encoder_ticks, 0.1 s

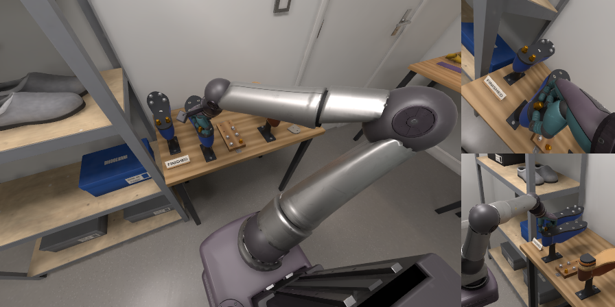R joints 84 34 106 115 -50 44 28, 471 37 170, -1 0 -100, 97 25 -1, 13, tips 18 27 106, 17 67 108, 6 44 74, -10 40 65, -22 39 57. Torso joints 508. Base. Camera 9 123 626, 56 -25 -79, -40 -91 0
2998,2440,3258,3362,1474,2549,2365,13,18,27,106,17,67,108,6,44,74,-10,40,65,-22,39,57,508,0,0,2048

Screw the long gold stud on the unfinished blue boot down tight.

2897,2679,3261,3285,1499,2681,1964,13,17,27,106,17,67,108,6,44,74,-10,40,66,-22,39,59,508,0,0,2048
